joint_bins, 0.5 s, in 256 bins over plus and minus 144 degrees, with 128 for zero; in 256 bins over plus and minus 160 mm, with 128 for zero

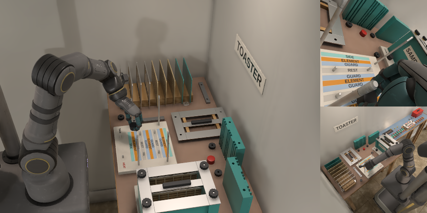R joints 1 15 54 121 -51 72 131, 352 184 93, 1 0 -100, 63 -78 0, 20, tips 13 22 104, 18 55 105, 3 55 106. Torso joints 531. Base. Camera 275 -780 1009, 13 75 -65, 99 -17 0

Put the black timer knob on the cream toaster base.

123 131 128 132 126 127 136 17 127 123 130 128 131 129 128 129 129 128 128 128 128
